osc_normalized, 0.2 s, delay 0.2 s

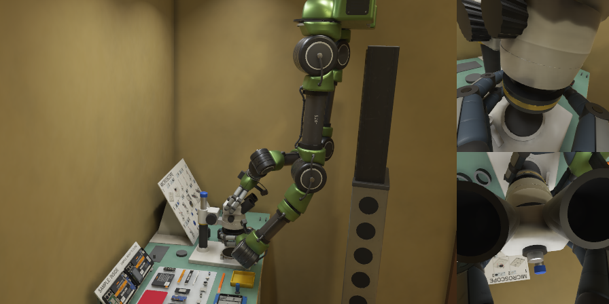R 375 75 1002, 51 12 -85, -13 99 6, 97, tips 0 -57 145, 12 57 146, -12 57 146. L 366 80 883, 70 -69 -16, -69 -72 10, 78, tips 0 50 146, 12 -49 147, -12 -41 147. Base. Camera -105 1579 1591, 31 -92 -23, -95 -32 3

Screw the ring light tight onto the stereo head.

[0.000, 0.000, 0.000, 0.000, 0.000, 0.000, -0.31, 0.000, 0.000, 0.000, 0.000, 0.000, 0.000, 0.000, 0.000, 0.000, -0.003, -0.005, 0.003, -0.001, 0.003, 0.027, 0.08, 0.000, 0.000, 0.000, 0.000, 0.014, 0.004, 0.000, 0.000, 0.000, 0.000, 0.000, 0.000]
